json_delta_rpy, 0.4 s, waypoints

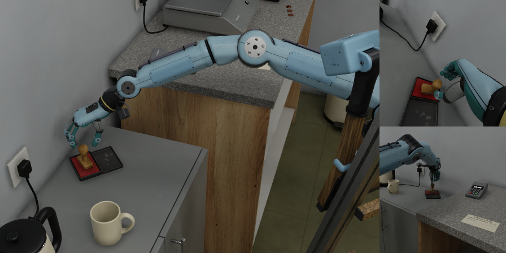R 663 726 101, 4 20 -98, 17 96 21, 47, tips 15 17 124, 21 79 125, 4 78 125, -12 78 122, -28 79 109. Camera -557 971 1103, 71 -35 -61, -44 -90 1

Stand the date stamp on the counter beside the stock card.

{"arm": {"position": {"x": 1.1, "y": 4.0, "z": -23.2}, "rotation": {"roll": 0.2, "pitch": 0.0, "yaw": 0.0}, "grip": 0.45, "thumb": {"thumb_x": 0.0, "thumb_y": 0.5, "thumb_z": 0.0}, "index": {"index_x": 0.0, "index_y": -2.4, "index_z": 0.0}, "middle": {"middle_x": 0.0, "middle_y": -2.0, "middle_z": 0.0}, "ring": {"ring_x": 0.0, "ring_y": -0.4, "ring_z": 0.0}, "little": {"little_x": 0.1, "little_y": -0.4, "little_z": 0.0}}}
